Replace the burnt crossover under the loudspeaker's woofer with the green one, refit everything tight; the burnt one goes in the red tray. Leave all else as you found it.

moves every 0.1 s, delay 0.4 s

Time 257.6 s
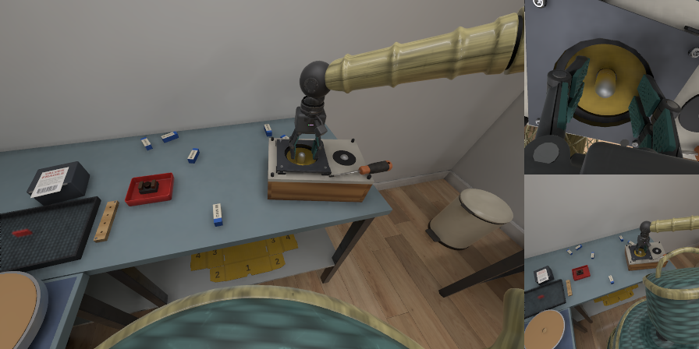C546 R535609383500600500600500496060e629512319 E503546

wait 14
R501500502
R502500502
hold
R502500503
hold
hold
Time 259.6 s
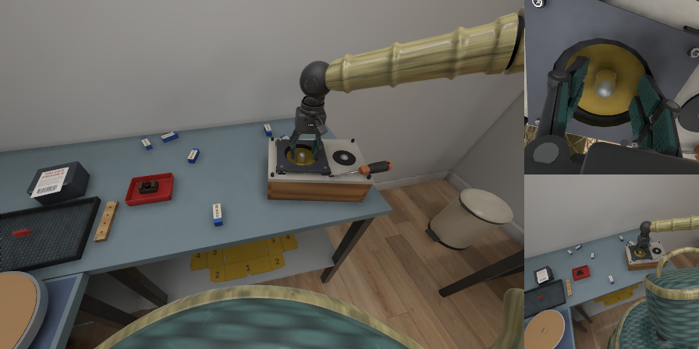C546 R536609383500600500600500496059e629512319 E503546

hold
hold
hold
R500500504
hold
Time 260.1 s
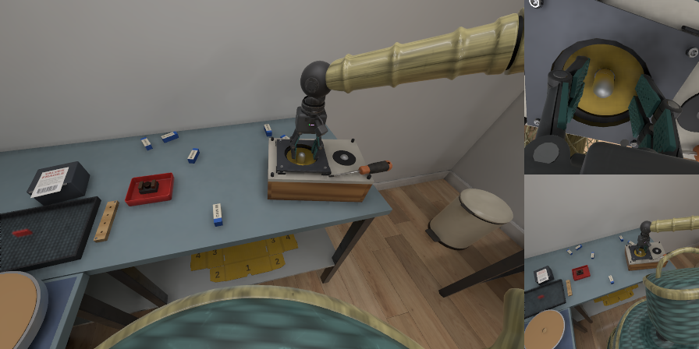C546 R536609383500600499600500496059e629513319 E503546

R500500505
R500500505
hold
R500500504
hold
hold
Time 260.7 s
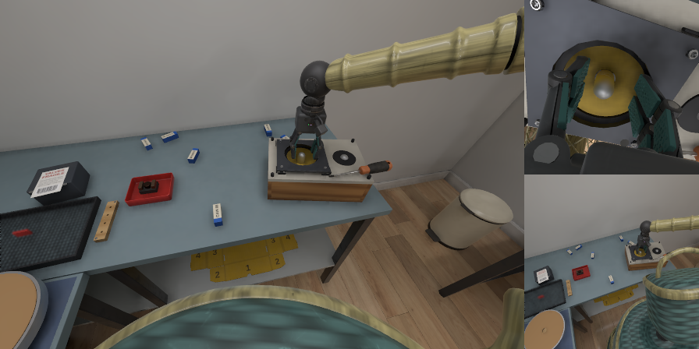C546 R536609384500600499600500496059e629513319 E503546

hold
hold
hold
hold
hold
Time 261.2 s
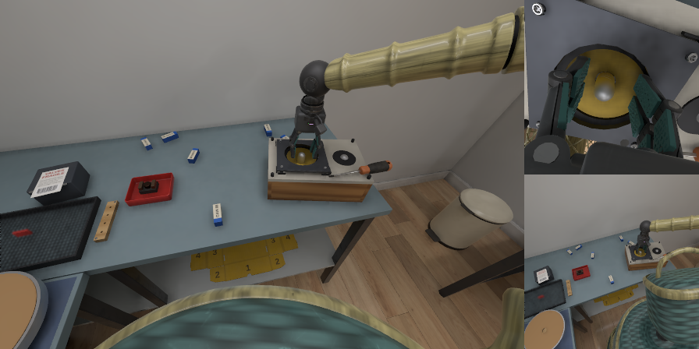C546 R535609385500600499600500496059e629513320 E503546

hold
R498498498500500500496
R496493496499501502500
R496482496495505505500e508503496
R500473497490508508500e513507494
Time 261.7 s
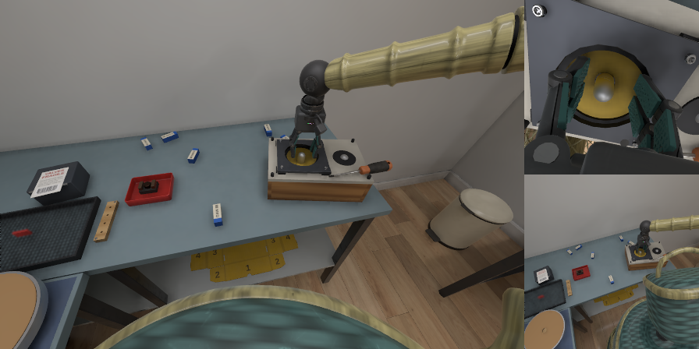C546 R535609385500600500600500496059e628513320 E503546

R507476497488509510500e517510492
R513484496488510510500e522514490
R518492494488510510500e525518489
R521497493488510510500e526521488
R523499493488510510500e526521487
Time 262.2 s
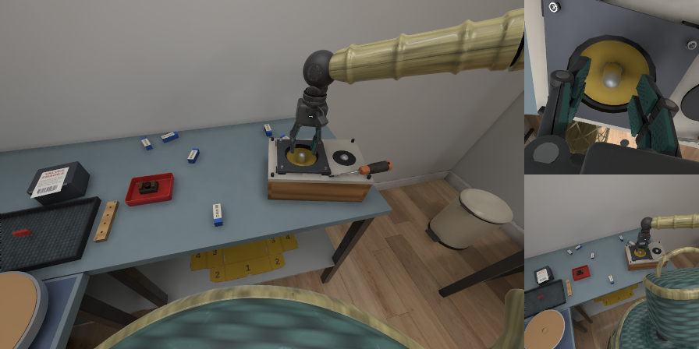C546 R535600383491599490599508488056e633514317 E503546

R523499493488510510500e525521486
R522499492488509510500e524521485
R522499492488509510500e523520484
R523499493488510509500e522521485
R523500493488510509500
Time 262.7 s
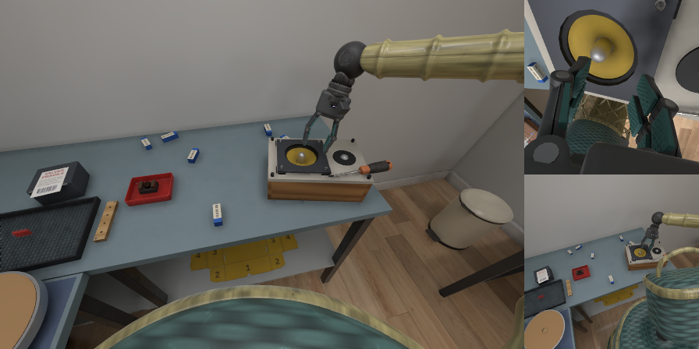C546 R544597380472592474593520468056e644523311 E503546

R522499493488509510500
R522499493488510510500
R522499493488510510500
R523499492488510510500
R523499492489509510500
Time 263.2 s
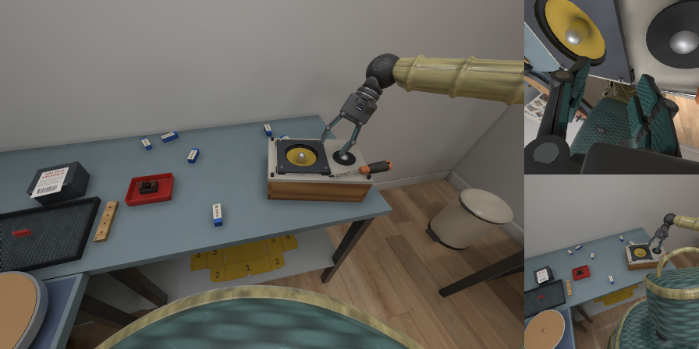C546 R558597376448576462579527445056e659536301 E503546

R523499493489509510500e517522480
R522498494488510509500
R523498494488510510500
R523499493488510510500
R522499493488509510500
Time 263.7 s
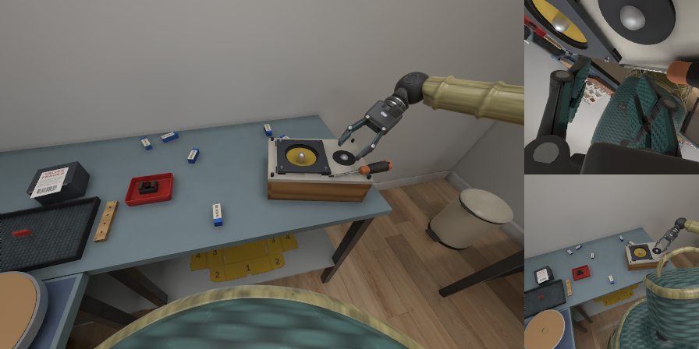C546 R570597372429558459564526428056e667544292 E503546

R522498493488509510500
R522499493488510510500
R520502494488510510500
R517507495489509510500
R511520497489509509500
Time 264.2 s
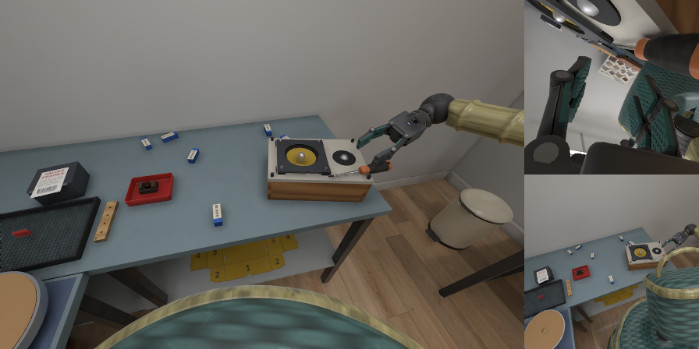C546 R584596369412532464543517411056e676555278 E503546

R506531498490509508500
R502532499493506506500e502516498
R500525500
R499514500500500500500
hold
